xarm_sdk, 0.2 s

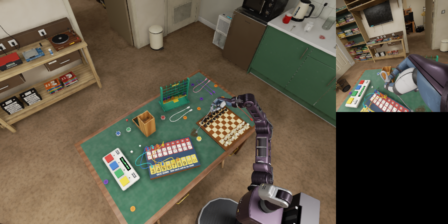R 476 -347 564, 44 69 -57, 84 -54 0, 1, tips 13 30 104, 13 50 106, 6 37 55, -8 35 49, -18 34 44. Base. Camera 395 380 1472, 27 -52 -81, -88 -47 0
arm.set_servo_cartesian([475.9, -347.5, 563.7, 179.9, -55.0, 57.7])
arm.set_gripper_position(12)
arm.move_thumb(12.9, 30.0, 104.3)
arm.move_index(13.0, 50.1, 106.0)
arm.move_middle(5.7, 37.4, 55.0)
arm.move_ring(-8.1, 35.1, 48.5)
arm.move_little(-18.5, 34.3, 43.9)
base.move(0.0, 0.0, 0.0)

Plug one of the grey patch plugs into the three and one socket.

arm.set_servo_cartesian([477.5, -351.8, 561.8, 180.2, -55.2, 57.4])
arm.set_gripper_position(0)
arm.move_thumb(14.1, 38.1, 101.7)
arm.move_index(14.0, 42.3, 104.0)
arm.move_middle(5.7, 37.3, 55.1)
arm.move_ring(-8.1, 35.0, 48.6)
arm.move_little(-17.8, 35.1, 43.7)
